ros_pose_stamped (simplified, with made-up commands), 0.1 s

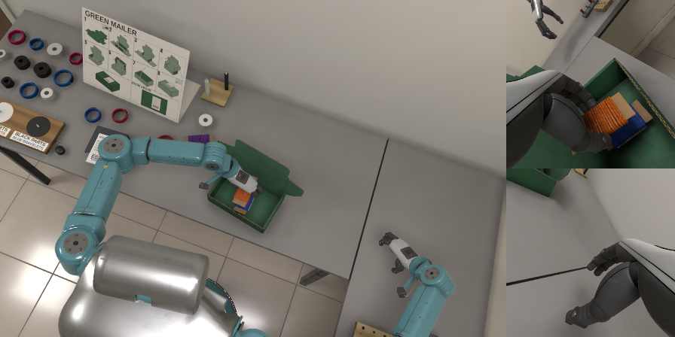R 519 -509 136, 0 0 -100, 71 71 0, 72, tips 15 3 125, 21 90 126, 4 91 125. L 496 -7 109, 10 0 -99, -9 100 -1, 47, tips 15 -14 124, 21 -75 125, 4 -76 125. Base. Camera 109 -167 1381, 34 13 -93, 48 -88 5
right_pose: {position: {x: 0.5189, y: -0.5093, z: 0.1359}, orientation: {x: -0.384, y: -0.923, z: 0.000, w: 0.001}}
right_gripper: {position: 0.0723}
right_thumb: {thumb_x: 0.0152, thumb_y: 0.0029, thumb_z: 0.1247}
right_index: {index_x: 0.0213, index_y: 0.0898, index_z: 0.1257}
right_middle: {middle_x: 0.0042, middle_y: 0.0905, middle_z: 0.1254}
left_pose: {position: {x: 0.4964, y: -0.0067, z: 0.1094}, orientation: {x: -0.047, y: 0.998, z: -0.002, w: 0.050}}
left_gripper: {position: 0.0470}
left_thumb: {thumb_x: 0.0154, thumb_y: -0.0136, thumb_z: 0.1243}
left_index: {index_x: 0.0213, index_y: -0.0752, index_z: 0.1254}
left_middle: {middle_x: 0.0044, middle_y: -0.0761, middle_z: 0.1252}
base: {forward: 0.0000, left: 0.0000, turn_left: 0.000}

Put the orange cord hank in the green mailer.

right_pose: {position: {x: 0.5189, y: -0.5091, z: 0.1359}, orientation: {x: -0.384, y: -0.923, z: 0.000, w: 0.001}}
right_thumb: {thumb_x: 0.0153, thumb_y: 0.0030, thumb_z: 0.1247}
right_index: {index_x: 0.0212, index_y: 0.0900, index_z: 0.1257}
right_middle: {middle_x: 0.0043, middle_y: 0.0907, middle_z: 0.1255}
left_pose: {position: {x: 0.4957, y: -0.0145, z: 0.0754}, orientation: {x: -0.034, y: 0.998, z: -0.006, w: 0.051}}
left_gripper: {position: 0.0321}
left_thumb: {thumb_x: 0.0167, thumb_y: -0.0309, thumb_z: 0.1222}
left_index: {index_x: 0.0208, index_y: -0.0641, index_z: 0.1235}
left_middle: {middle_x: 0.0038, middle_y: -0.0698, middle_z: 0.1233}
